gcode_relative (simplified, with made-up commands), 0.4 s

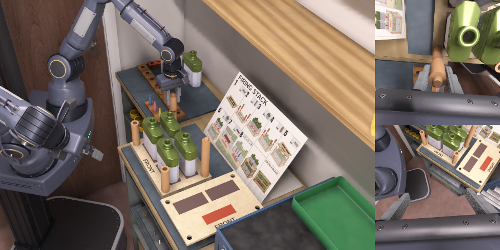R 350 -340 440, 10 54 -84, 98 -18 0, 110. L 475 205 199, 0 0 -100, -78 -63 0, 29. Base. Camera 789 -1114 1300, -14 73 -67, 98 20 1

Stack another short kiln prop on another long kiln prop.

T2 G91 G1 X-0.1 Y-0.3 Z-9.4 A0.0 B0.0 C0.0 S24.6
